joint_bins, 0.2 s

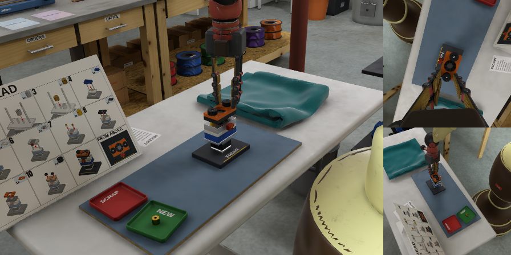R joints 32 27 28 84 0 40 -137, 550 -328 164, 0 0 -100, 97 25 0, 33. Torso joints 247. Camera 4 551 631, 53 -70 -47, -81 -58 -6

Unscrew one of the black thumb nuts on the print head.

128 128 128 128 128 128 217 64 128
